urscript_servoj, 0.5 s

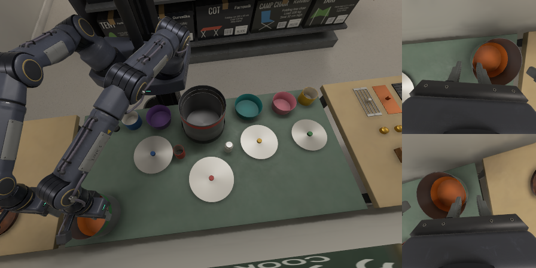R joints -14 71 -23 34 1 63 3, 736 -139 168, 26 1 -96, 4 -100 0, 36. L joints -17 77 -1 25 -24 70 23, 730 40 169, 26 1 -97, 3 -100 0, 35. Torso joints 544. Base. Camera 691 397 831, -39 -8 -92, -10 99 -4
servoj([-0.2406, 1.2313, -0.4026, 0.6020, 0.0205, 1.1006, 0.0500]) # right
rq_move(171) # right
servoj([-0.2898, 1.3426, -0.0183, 0.4406, -0.4214, 1.2207, 0.3934]) # left
rq_move(173) # left
set_torso([0.544])
set_base([0.000, 0.000, 0.0000])

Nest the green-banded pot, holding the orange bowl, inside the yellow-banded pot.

servoj([-0.2314, 1.2533, -0.4007, 0.6094, 0.0203, 1.0704, 0.0503]) # right
servoj([-0.2814, 1.3679, -0.0198, 0.4401, -0.4210, 1.1945, 0.3952]) # left
set_base([0.000, 0.000, 0.0003])
